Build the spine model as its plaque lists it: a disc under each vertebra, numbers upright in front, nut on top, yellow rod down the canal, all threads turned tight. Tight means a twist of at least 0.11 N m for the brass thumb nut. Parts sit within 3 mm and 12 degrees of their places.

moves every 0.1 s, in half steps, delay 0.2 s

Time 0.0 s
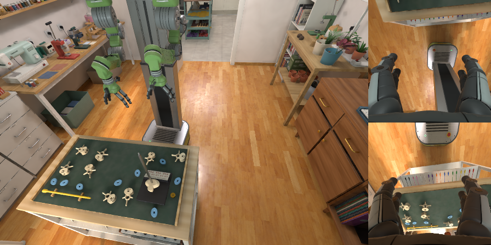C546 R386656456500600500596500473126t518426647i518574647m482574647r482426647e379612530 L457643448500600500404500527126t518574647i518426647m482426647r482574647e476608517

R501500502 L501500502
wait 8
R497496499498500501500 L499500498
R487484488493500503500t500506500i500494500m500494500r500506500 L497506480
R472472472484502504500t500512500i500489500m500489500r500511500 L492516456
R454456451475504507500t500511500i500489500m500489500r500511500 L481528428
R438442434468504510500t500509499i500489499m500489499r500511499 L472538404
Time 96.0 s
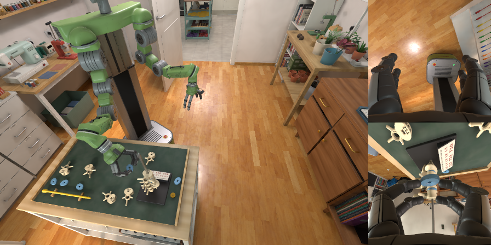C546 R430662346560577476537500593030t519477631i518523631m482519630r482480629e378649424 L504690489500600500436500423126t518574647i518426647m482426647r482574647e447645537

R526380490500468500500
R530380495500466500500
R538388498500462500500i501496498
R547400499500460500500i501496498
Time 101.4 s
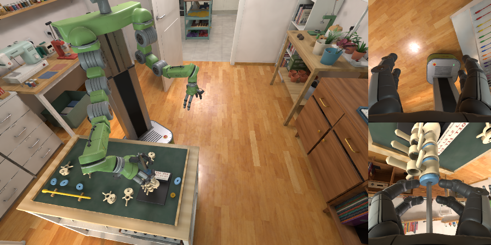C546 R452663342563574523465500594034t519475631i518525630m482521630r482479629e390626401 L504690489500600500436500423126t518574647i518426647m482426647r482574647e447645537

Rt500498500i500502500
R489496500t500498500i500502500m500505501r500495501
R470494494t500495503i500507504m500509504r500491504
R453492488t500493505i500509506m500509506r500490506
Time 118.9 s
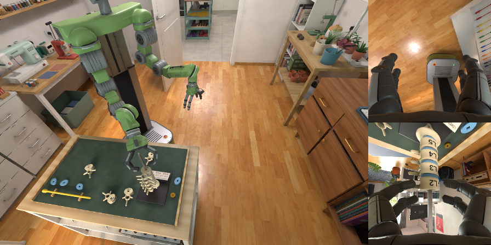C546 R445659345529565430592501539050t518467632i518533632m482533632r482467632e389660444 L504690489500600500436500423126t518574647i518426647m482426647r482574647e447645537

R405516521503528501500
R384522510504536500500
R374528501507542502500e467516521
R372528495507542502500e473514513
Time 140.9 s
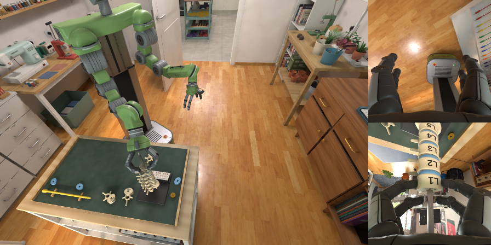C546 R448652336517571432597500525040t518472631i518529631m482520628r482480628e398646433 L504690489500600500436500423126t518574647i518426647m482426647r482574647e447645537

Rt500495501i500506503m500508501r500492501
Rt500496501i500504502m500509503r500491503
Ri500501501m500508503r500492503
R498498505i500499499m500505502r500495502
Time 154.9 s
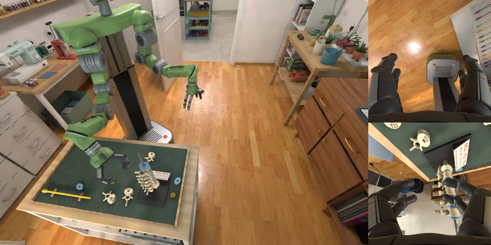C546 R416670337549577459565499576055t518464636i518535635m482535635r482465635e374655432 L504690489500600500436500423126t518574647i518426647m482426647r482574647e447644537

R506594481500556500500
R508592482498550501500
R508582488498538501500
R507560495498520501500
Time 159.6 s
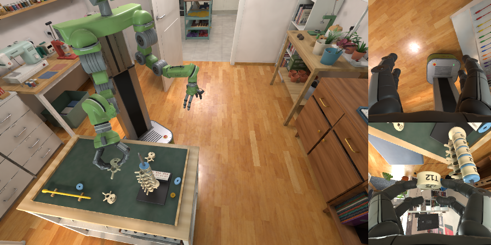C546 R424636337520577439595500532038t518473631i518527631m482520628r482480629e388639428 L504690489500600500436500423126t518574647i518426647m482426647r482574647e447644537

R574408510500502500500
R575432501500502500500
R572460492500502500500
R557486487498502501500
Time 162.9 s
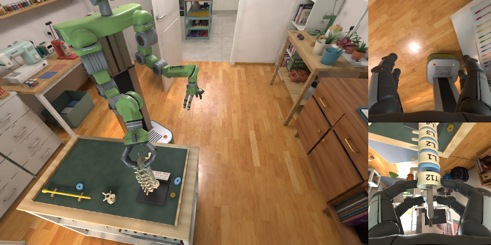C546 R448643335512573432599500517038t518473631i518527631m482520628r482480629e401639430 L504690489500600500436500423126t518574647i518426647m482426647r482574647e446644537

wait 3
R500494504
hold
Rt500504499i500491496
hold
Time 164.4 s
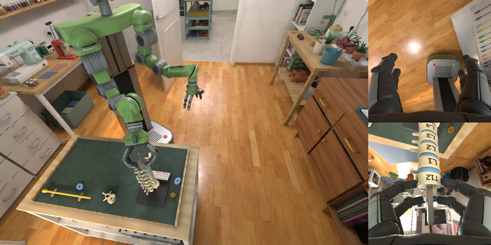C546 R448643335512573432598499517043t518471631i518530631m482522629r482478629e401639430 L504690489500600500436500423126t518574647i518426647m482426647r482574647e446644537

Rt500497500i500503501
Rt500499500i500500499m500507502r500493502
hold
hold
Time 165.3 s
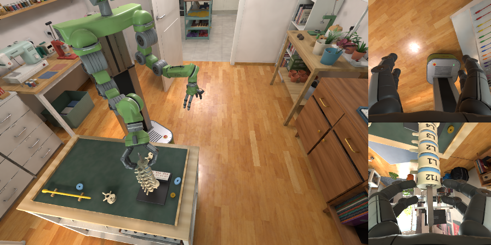C546 R448644335512573432598500517048t518467631i518532631m482531631r482468630e401639430 L504690489500600500436500423126t518574647i518426647m482426647r482574647e446644537

R490494547
R489494560
R484494564
R468500563501498502500
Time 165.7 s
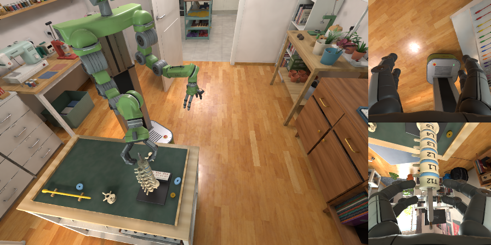C546 R447643343513572432598499517048t518467631i518532631m482531631r482468630e399642435 L504690489500600500436500423126t518574647i518426647m482426647r482574647e446644537

R450508560501494502500
R419524546503488501500
R395540527504484500500
R384552510504480500500
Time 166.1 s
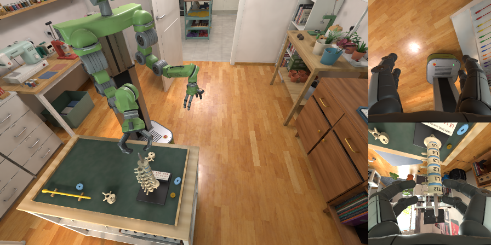C546 R436645355515573433597500522048t518468631i518532631m482531631r482468630e390649445 L505690489500600500436500423126t518574647i518426647m482426647r482574647e447644537

R383558497503478501500
R389562489503478501500
R391566484503478501500
R392566481503480501500
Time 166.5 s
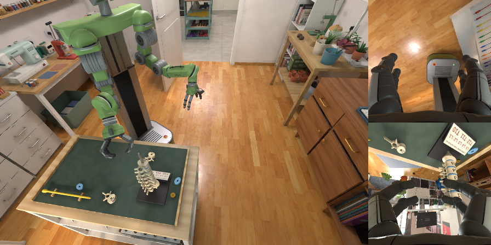C546 R408659355527574439592499540048t518468631i518532631m482531631r482468630e375657453 L504690489500600500436500423126t518574647i518426647m482426647r482574647e447644537

R393568478503480501500
R395568478501482504500
R395568476501482504500
R395568476501484502500
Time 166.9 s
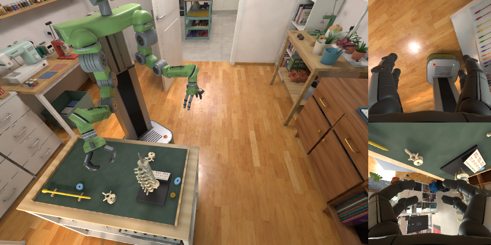C546 R388673351535575444585499552048t518468631i518532631m482531631r482468630e367661454 L504690489500600500436500423126t518574647i518426647m482426647r482574647e447644537

R393568478501486502500
R395568478501486502500
R397566477501488502500
R405564481501492502500
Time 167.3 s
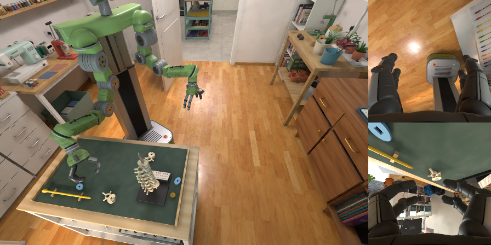C546 R365688345541576450578499562048t518468631i518532631m482531631r482468630e359663448 L504690489500600500436500423126t518574647i518426647m482426647r482574647e447644537

R420558486499494503500
R450550491499496503500
R478538498
R494518500
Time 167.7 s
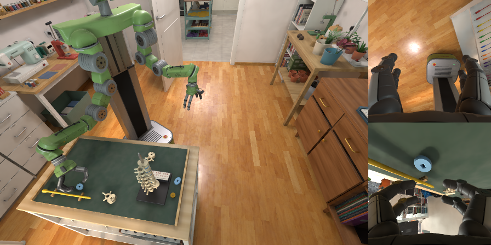C546 R348703341544576452574499567048t518468631i518532631m482531631r482468630e352663441 L504690488500600500436500423126t518574647i518426647m482426647r482574647e447644537

hold
R501498502
hold
hold
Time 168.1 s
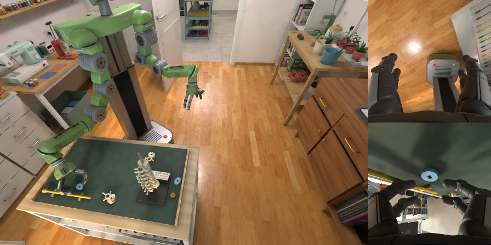C546 R347704341543577452575500567048t518468631i518532631m482531631r482468630e352663441 L504690489500600500436500423126t518574647i518426647m482426647r482574647e447644537

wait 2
R501508504t500505500i500494500m500494500r500505500
R501518504t500511500i500489500m500489500r500511500
R501518504t500511500i500488500m500488500r500512500
R501510502t500510500i500495500m500495500r500507500
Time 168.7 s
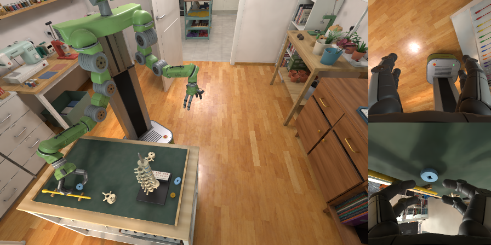C546 R348706341543577452575500567043t518470631i518529631m482529631r482470630e352664442 L504690489500600500436500423126t518574647i518426647m482426647r482574647e447644537

Rt500501500i500495500m500495500r500505500
Rt500497499i500497499m500498499r500501499
Rt500498498i500494498m500496498r500503498
hold
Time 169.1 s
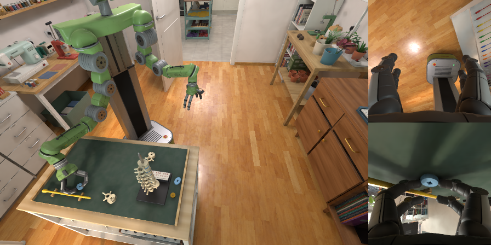C546 R348707341543577452575500567029t518478631i518523631m482520631r482480630e352664442 L504690489500600500436500423126t518574647i518426647m482426647r482574647e447644537

Rt500503499i500493499m500495499r500504499
hold
Rt500504500r500503500
Ri500493499m500498500r500503500
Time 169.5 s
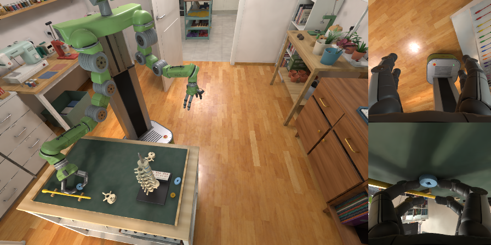C546 R348708341543577452575500566028t518477630i518521630m482515629r482484629e352664442 L504690489500600500436500423126t518574647i518426647m482426647r482574647e447644537

hold
hold
R501488502
R504468500
R523444500500496500500i500494498
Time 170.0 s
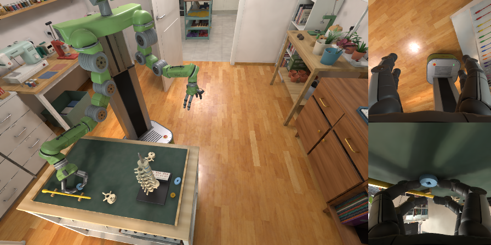C546 R348707341543577452575500566027t518477630i518521631m482513629r482486629e352664442 L504690489500600500436500423126t518574647i518426647m482426647r482574647e447644537

R545430500500494500500t500503499i500495498m500501500r500499500
R566418500500492500500r500499501
R580408497500492500500
R588404494500490500500
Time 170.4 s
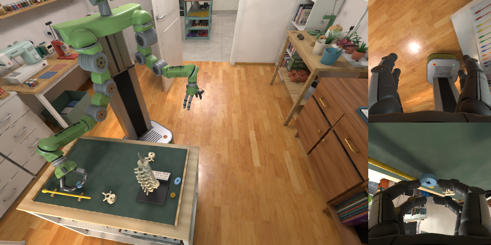C546 R357693341544577454572500569027t518477631i518520631m482514629r482486629e355661441 L504690489500600500436500423126t518574647i518426647m482426647r482574647e447644537

R590406494499490498500
R590406494499490498500
R588406494502490499500
R590406494502490499500
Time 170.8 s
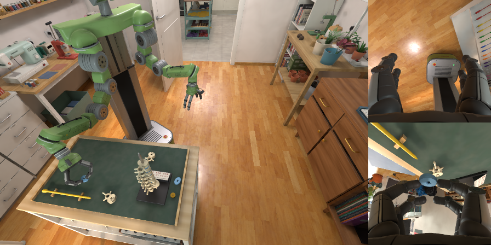C546 R374675339546577456568500573027t518477631i518520631m482514629r482485629e360655436 L504690489500600500436500423126t518574647i518426647m482426647r482574647e447644537

R590408494499490498500
R591408493499490498500e531456458
R591410493499490498500e536456454
R591410493500490500500e538448453
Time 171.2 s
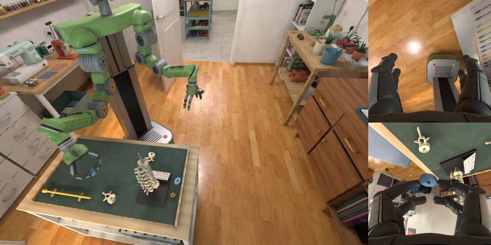C546 R394655338550577460563500578027t518477631i518520631m482514629r482485630e366645428 L504690489500600500436500423126t518574647i518426647m482426647r482574647e447644537

R594410494500490500500
R597412495499490498500
R597416497499490498500
R600420498497488499500
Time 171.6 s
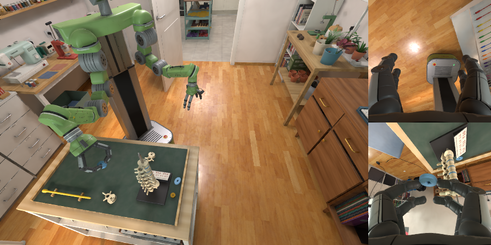C546 R415636336552577464557499582027t518477631i518520631m482514629r482485630e375632418 L504690488500600500436500423126t518574647i518426647m482426647r482574647e446644537

R603428500498488501500
R601444507500488500500
R597462512499486498500
R573486517499488498500
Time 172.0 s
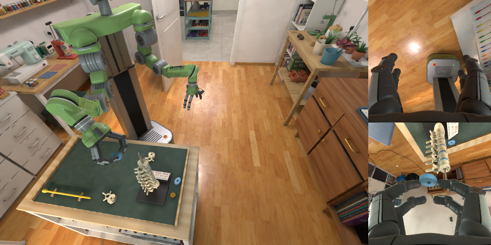C546 R438620335555577469549500587027t518477631i518520631m482514629r482485630e387618412 L504690489500600500436500423126t518574647i518426647m482426647r482574647e446644537

R545500517497492499500
R521504511
hold
hold
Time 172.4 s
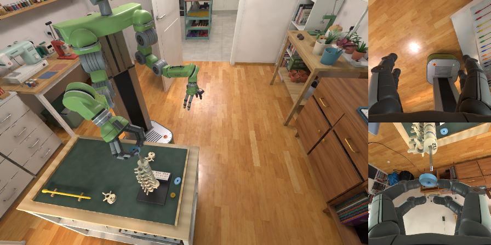C546 R452617338558577473543500591027t518477631i518520631m482514629r482485630e393616412 L504690489500600500436500423126t518574647i518426647m482426647r482574647e446644537

hold
R499498503
hold
hold
R498510505
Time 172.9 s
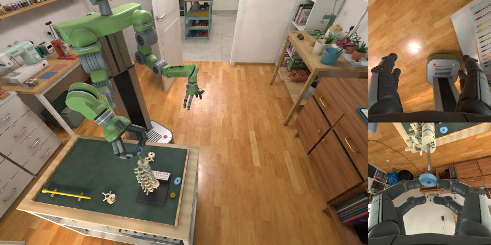C546 R452618338558577473543500590027t518477631i518520631m482514629r482485630e392616412 L504690489500600500436500423126t518574647i518426647m482426647r482574647e446644537

R498522507498502501500
R498528505
R500530504498500501500
R499532503
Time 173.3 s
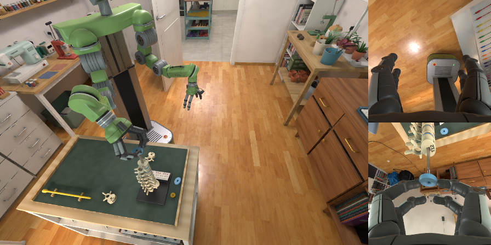C546 R452623338558577472543501590027t518477631i518520631m482514629r482485630e392620413 L504690489500600500436500423126t518574647i518426647m482426647r482574647e446644537

R499532503
R499542503
R500550504
R500552504
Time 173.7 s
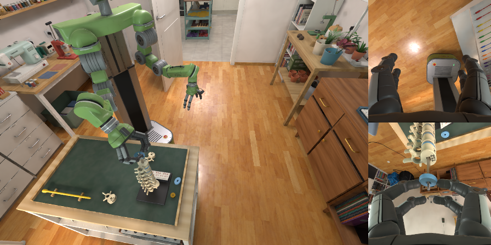C546 R452630338557577471543501590027t518477631i518520631m482514629r482485630e392626415 L504690489500600500436500423126t518574647i518426647m482426647r482574647e446644537

R499542503
R499524503
hold
hold
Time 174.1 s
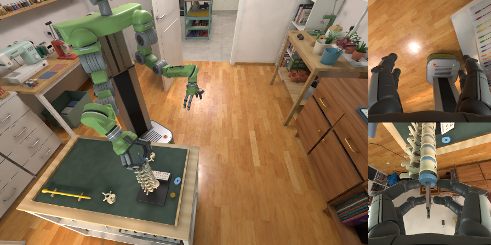C546 R452639338557577471543501590027t518477631i518520631m482514629r482485630e391632417 L504690489500600500436500423126t518574647i518426647m482426647r482574647e446644537

hold
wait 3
R499500503t500502499i500496498
Rt500501500i500499500
R498500501t500499500i500501500m500501500r500499500
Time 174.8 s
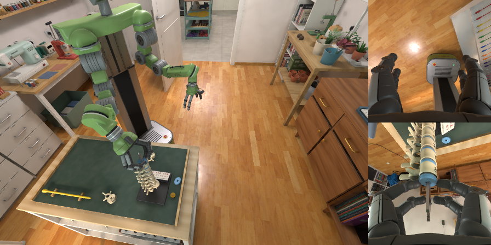C546 R452640338557577471543501590028t518477631i518520631m482514629r482485630e391632417 L504690489500600500436500423126t518574647i518426647m482426647r482574647e446644537

Rt500499500i500501500m500502500r500498500
Rt500498500i500502500m500503500r500497500
Rt500497500i500502500m500503500r500497500
Rt500494499i500506499m500509500r500491500
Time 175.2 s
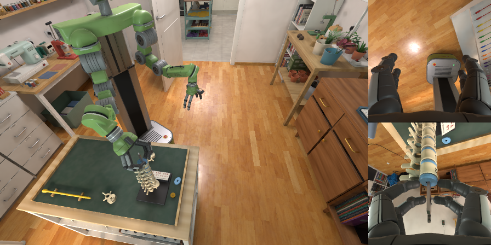C546 R452640338557577471543501590031t518475631i518523632m482516629r482483630e391632417 L504690489500600500436500423126t518574647i518426647m482426647r482574647e446644537

Rt500497499m500510501r500490500
Ri500503499r500492500
R498496505t500497500i500505500m500509501r500491501
R480496514t500494504i500508504m500510505r500490505
